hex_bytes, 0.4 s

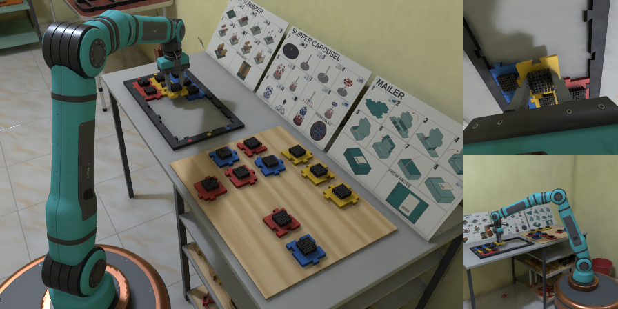R -203 825 1414, 0 100 -1, -87 0 -50, 41. Camera 893, 1 63 77, 100 -2 0

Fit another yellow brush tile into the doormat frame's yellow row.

7ED7FF8A6800800800B6C
